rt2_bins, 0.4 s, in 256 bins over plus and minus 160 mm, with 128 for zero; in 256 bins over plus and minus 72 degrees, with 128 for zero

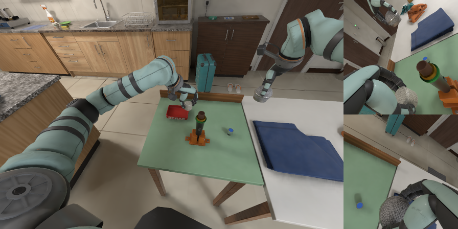R 633 -117 271, -40 9 -91, 89 -20 -41, 50, tips 14 7 105, 19 70 105, 3 70 105. L 536 144 209, 0 -1 -100, -73 68 0, 29, tips 13 -19 104, 18 -60 105, 3 -61 105. Base. Camera 141 35 584, 62 30 -73, 39 -92 -5

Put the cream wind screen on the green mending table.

0 128 128 128 128 128 128 144 128 128 128 128 128 128 128 128 128 138 151 56 128 128 128 210 128 128 128 128 128 128 128 128 128 128 128 128
